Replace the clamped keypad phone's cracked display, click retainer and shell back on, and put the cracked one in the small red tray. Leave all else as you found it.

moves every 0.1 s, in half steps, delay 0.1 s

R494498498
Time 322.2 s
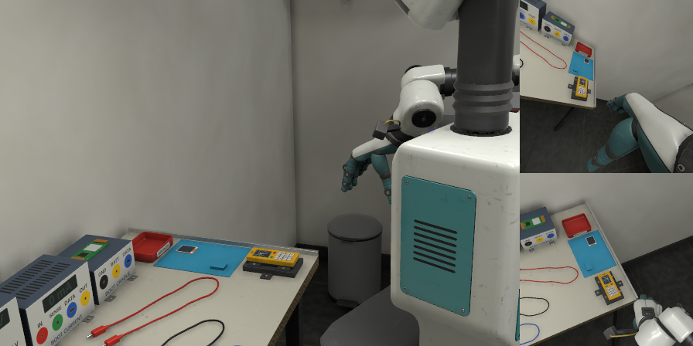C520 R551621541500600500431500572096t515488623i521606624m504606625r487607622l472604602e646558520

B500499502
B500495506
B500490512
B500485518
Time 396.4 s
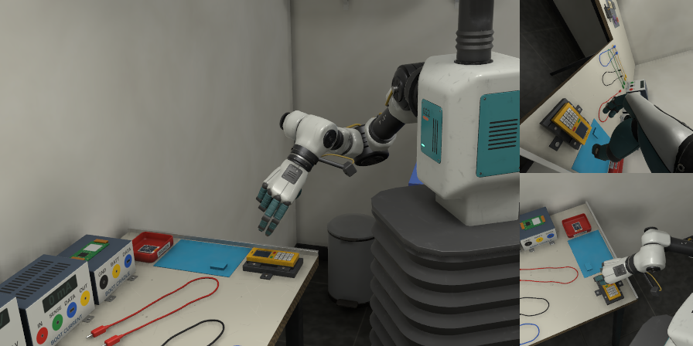C520 R500643561450584519465500406060t515509624i524585626m506584625r490540566l478539560e567626638

R502482496507500518500
R500488496504500510500
hold
hold
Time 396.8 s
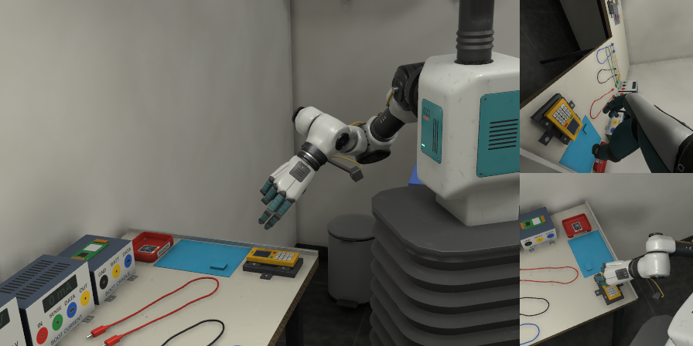C520 R500640560442579521465500406060t515509624i524585626m506584625r490540566l478539560e568626639

hold
hold
hold
R500500496
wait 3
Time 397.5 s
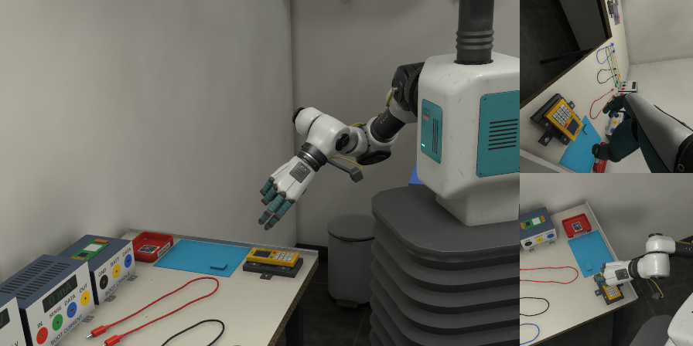C520 R500641560442579521465500406060t515509624i524585626m506584625r490540566l478539560e568626638

hold
hold
hold
hold
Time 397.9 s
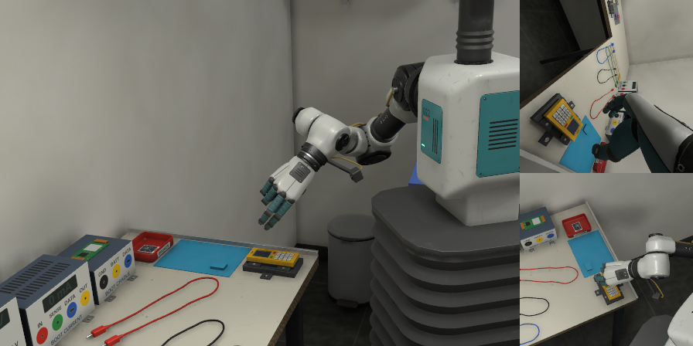C520 R500641560442579521465500406060t515509624i524585626m506584625r490540566l478539560e568626638

hold
hold
hold
hold
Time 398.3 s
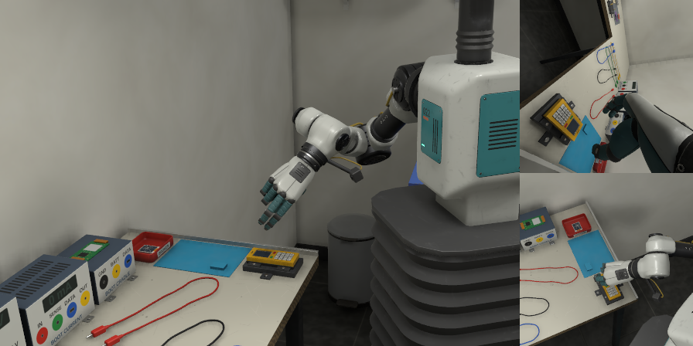C520 R500641560442579521465500406060t515509624i524585626m506584625r490540566l478539560e568626638

done
